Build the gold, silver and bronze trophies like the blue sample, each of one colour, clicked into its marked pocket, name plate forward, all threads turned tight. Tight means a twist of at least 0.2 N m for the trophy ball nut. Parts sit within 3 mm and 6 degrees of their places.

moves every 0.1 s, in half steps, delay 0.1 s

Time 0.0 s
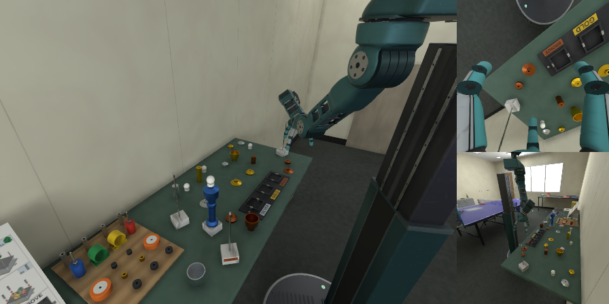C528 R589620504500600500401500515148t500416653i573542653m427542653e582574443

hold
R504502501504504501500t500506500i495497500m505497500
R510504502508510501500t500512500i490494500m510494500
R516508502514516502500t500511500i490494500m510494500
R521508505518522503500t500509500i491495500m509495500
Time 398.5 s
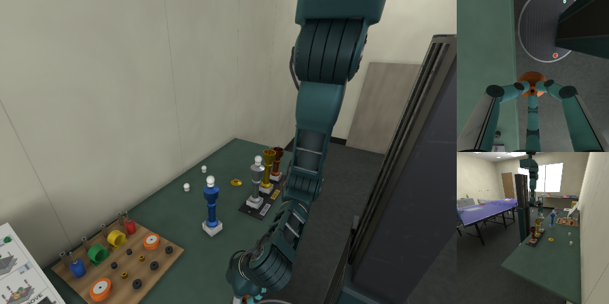C528 R511654328499600500551500414014t500485652i512507652m487508652e551588371

Rt499516492i479496489m521497490 B558500500
Rt499516492i479496489m521497490 B554500500
Rt499516492i479496489m521497490 B544500501
Rt499516492i479496489m521497490 B530500501
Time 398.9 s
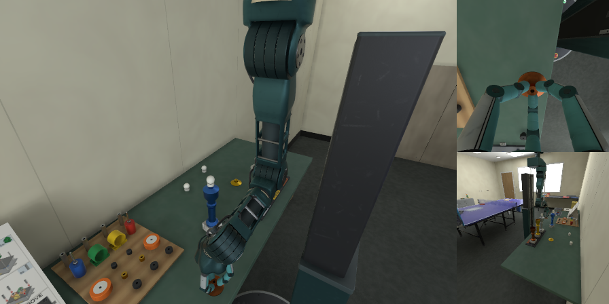C528 R489654342501600499551499414014t500484652i512507652m487508652e532588383

Rt499516492i479496489m521497490 B514500500
Rt499516492i479496489m521497490
Rt499516492i479496489m521497490
Rt499516492i479496489m521497490
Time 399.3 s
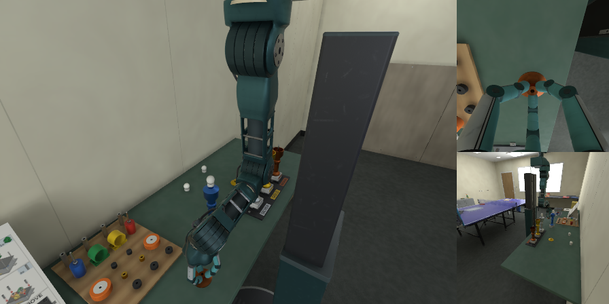C528 R483654346500600499551499414014t500484652i512507652m487508652e525588387

Rt499516492i479496489m521497490
Rt499516492i479496489m521497490
Rt499516492i479496489m521497490
Rt499516492i479496489m521497490
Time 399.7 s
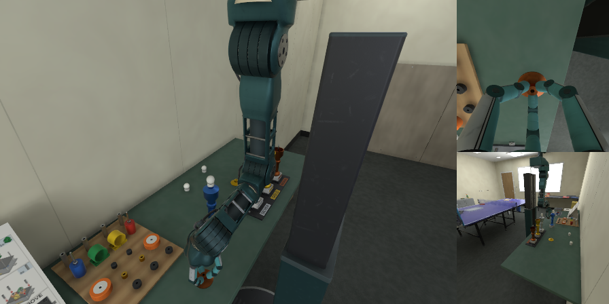C528 R483654346500600500551500414014t500485652i512507652m487508652e525588387

Rt499516492i479496489m521497490
Rt499516492i479496489m521497490
Rt499516492i479496489m521497490
R495500507500504500500t499516492i479496489m521497490
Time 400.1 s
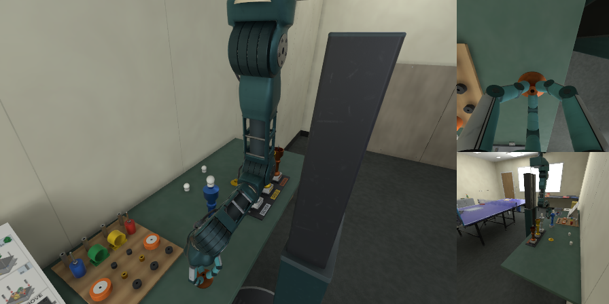C528 R483654345500600500551500414014t500485652i512507652m487508652e525588387

R485500518502510498500t499516492i479496489m521497490
R477498531505518497500t499516492i479496489m521497490
R467496543507528495500t499516492i479496489m521497490
R459496554507534493500t499516492i479496489m521497490
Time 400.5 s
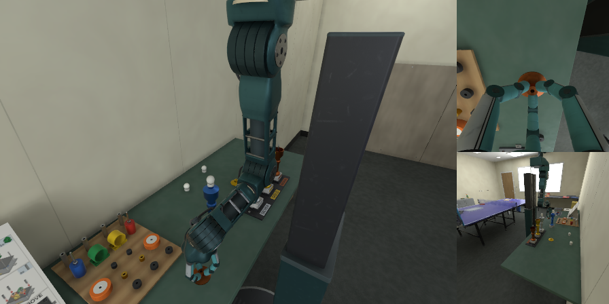C528 R481654349501600501545500411014t500484652i512507652m487508652e526588386

R454496560507536493500t499516492i479496489m521497490
R454496564507538493500t499516492i479496489m521497490
R453494566507538491500t499516492i479496489m521497490
R453492568507538491500t499516492i479496489m521497490
